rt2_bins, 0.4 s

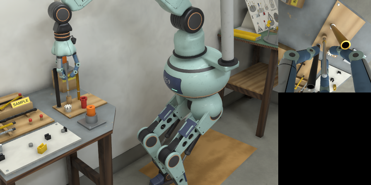R 557 -5 140, -1 0 -100, -26 97 0, 25, tips 0 -20 147, 18 10 147, -18 10 147. Camera 934 1225 669, -45 -78 -44, -86 50 0

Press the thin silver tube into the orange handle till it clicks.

0 127 128 96 128 128 128 239 128 135 128 122 124 128 134 124 128
